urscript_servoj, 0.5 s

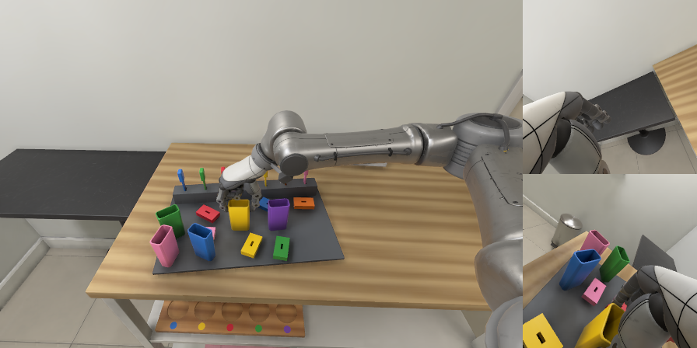R joints 66 63 -67 124 81 -50 3, 564 -109 888, 0 0 -100, 32 95 0, 31, tips 13 18 134, 16 83 136, 7 47 80, -11 43 71. L joints 60 89 -31 129 81 -85 57, 561 353 1128, 0 0 -100, -100 0 0, 104, tips 9 10 133, 25 -112 135, 7 -113 135, -11 -113 131. Torso joints 643. Base. Head -18 39. Camera 136 -26 1353, 73 -24 -63, -31 -95 0
servoj([1.1468, 1.0917, -1.1759, 2.1622, 1.4099, -0.8657, 0.0607]) # right
rq_move(180) # right
set_thumb([0.013, 0.018, 0.134]) # right
set_index([0.016, 0.083, 0.136]) # right
set_middle([0.007, 0.047, 0.080]) # right
set_ring([-0.011, 0.043, 0.071]) # right
servoj([1.0504, 1.5518, -0.5399, 2.2519, 1.4172, -1.4772, 0.9945]) # left
rq_move(0) # left
set_thumb([0.009, 0.010, 0.133]) # left
set_index([0.025, -0.112, 0.135]) # left
set_middle([0.007, -0.113, 0.135]) # left
set_ring([-0.011, -0.113, 0.131]) # left
set_torso([0.643])
set_base([0.000, 0.000, 0.0000])
set_head([-0.3185, 0.6831])

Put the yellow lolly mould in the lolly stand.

servoj([1.2146, 1.1236, -1.1270, 2.1733, 1.5008, -0.9171, 0.0780]) # right
rq_move(220) # right
set_thumb([0.015, 0.047, 0.127]) # right
set_index([0.019, 0.053, 0.128]) # right
set_middle([0.007, 0.047, 0.076]) # right
set_ring([-0.011, 0.043, 0.067]) # right
servoj([1.0498, 1.5529, -0.5393, 2.2526, 1.4177, -1.4767, 0.9947]) # left
set_base([0.000, 0.000, 0.0004])
set_head([-0.3159, 0.6842])
